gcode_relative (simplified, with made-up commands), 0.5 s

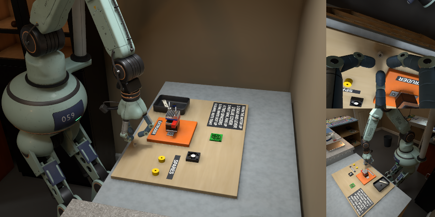R 402 -1 50, 0 1 -100, -19 98 1, 22, tips 0 -19 132, 17 10 133, -16 9 132. Base. Camera 1110 -698 717, -56 67 -49, 78 63 -3

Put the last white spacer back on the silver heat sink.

G91 G1 X-0.8 Y-1.4 Z-12.4 A0.1 B0.1 C-0.8 S22.1
